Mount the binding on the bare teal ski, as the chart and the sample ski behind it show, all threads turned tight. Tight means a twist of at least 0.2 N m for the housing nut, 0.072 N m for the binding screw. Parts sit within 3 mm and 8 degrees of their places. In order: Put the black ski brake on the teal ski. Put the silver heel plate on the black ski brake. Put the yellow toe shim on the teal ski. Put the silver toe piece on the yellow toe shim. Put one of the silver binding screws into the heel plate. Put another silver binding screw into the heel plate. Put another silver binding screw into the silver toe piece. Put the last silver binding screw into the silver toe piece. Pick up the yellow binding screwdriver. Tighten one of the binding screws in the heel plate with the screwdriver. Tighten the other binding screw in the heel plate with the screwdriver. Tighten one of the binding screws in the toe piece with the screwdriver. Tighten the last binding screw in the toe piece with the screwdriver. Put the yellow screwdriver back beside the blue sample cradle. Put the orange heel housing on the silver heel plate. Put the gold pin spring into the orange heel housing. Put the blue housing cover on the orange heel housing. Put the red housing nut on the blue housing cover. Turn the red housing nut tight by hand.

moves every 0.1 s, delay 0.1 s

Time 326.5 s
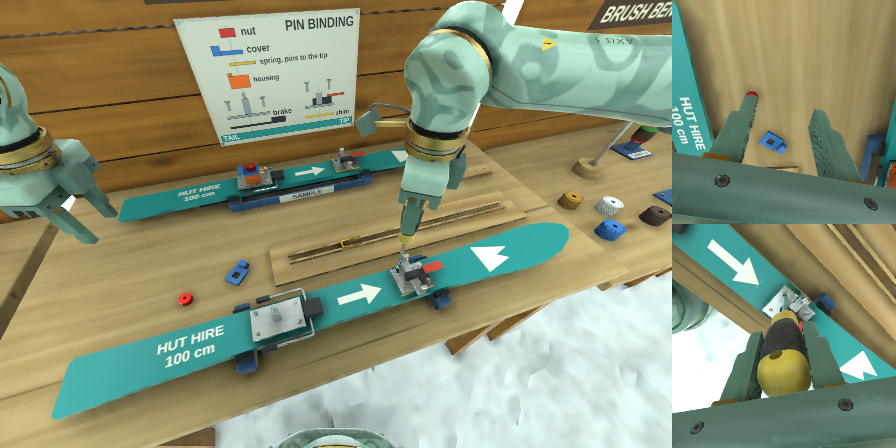C548 R530574319501600500560500580032e599523299 L405579321500600500499500600046e368540259 E500549

R503502502501559500500
R503502501501559500500
R503502501501559500500e502516501
R503502500500559500500
R503502499500559500500
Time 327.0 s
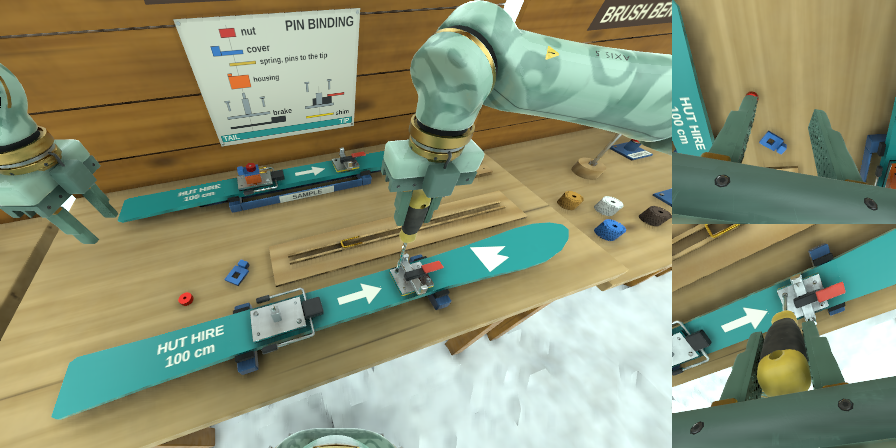C548 R532574320500600500600500493032e600530299 L405579321500600500499500600046e368540259 E500549

R503502498501559500500
R502502497501559500500
R502502497500559500500
R501502497500559500500
R500502497500559500500
